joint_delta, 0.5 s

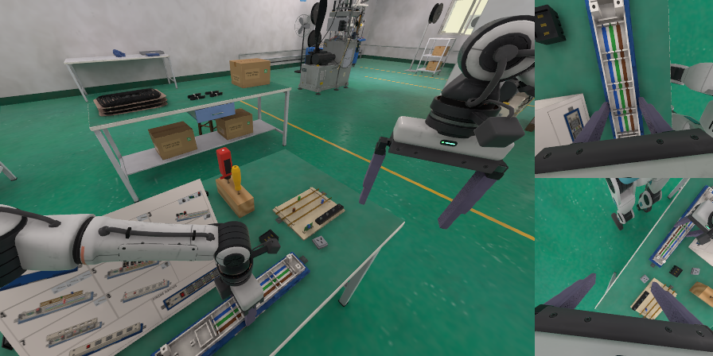R joints 150 71 -132 119 -67 96 -97, 351 -340 1106, 0 0 -100, 65 76 0, 128. L joints 84 9 -110 98 81 -72 -156, 362 -5 826, -1 2 -100, -92 -38 1, 68. Torso joints 404. Base. Camera 154 -21 1387, 77 -19 -61, -24 -97 0

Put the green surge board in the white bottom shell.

R282427581434425395586461 L567544548567559446544500 B500500500
